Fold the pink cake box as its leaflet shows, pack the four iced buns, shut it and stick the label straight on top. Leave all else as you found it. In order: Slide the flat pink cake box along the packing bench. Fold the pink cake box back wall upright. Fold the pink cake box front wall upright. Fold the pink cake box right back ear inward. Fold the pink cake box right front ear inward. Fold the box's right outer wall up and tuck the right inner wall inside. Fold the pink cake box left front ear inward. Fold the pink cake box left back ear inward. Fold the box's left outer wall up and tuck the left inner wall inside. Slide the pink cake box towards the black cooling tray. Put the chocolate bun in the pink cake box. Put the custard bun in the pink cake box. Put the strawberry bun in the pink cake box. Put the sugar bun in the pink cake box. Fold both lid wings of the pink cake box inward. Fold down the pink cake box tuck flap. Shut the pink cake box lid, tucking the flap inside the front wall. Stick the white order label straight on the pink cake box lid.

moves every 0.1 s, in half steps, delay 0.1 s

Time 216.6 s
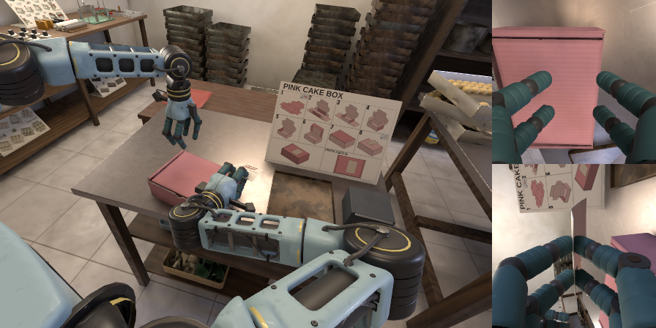C541 R501604360541524588490597478000t519494630i519505630m481505631r481495631e548571287 L465603393500600500545500589039t519527632i519473631m481473631r481527631e402542349

R354496538498506501500
R364508535500506500500
R398530524504504499500
R435548513508502497500
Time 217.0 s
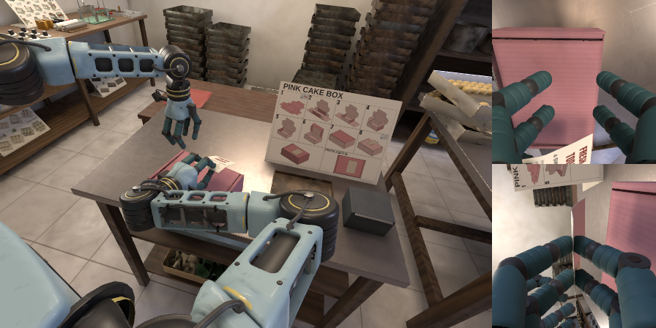C541 R482605365544525587489597478000t519494630i519505630m481505631r481495631e534576301 L465603393500600500545500589039t519527632i519473631m481473631r481527631e402542349

R468544505509500497500
R487528500
R495512498504498499500
R499504498
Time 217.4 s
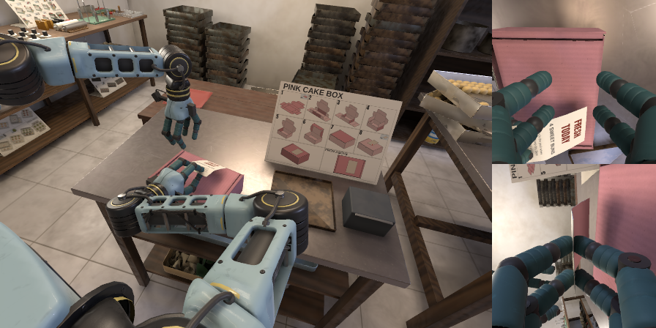C541 R476611367545521587490598482000t519494630i519505630m481505631r481495631e525581305 L465603393500600500545500589039t519527632i519473631m481473631r481527631e402542349

hold
hold
hold
hold
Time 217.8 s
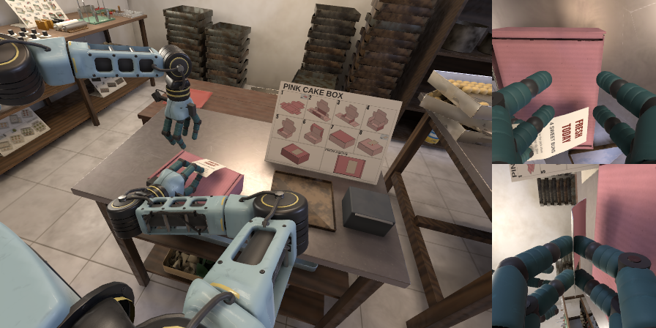C541 R476611367544520587491598482000t519494630i519505630m481505631r481495631e525581305 L465603393500600500545500589039t519527632i519473631m481473631r481527631e402542349

R501500497
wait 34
Rt500509496m500476485
hold
hold
hold
hold
hold
hold
hold
hold
hold
hold
hold
hold
hold
Ri500483491r500526483
hold
hold
hold
hold
hold
hold
hold
hold
hold
R494518500 L526512484
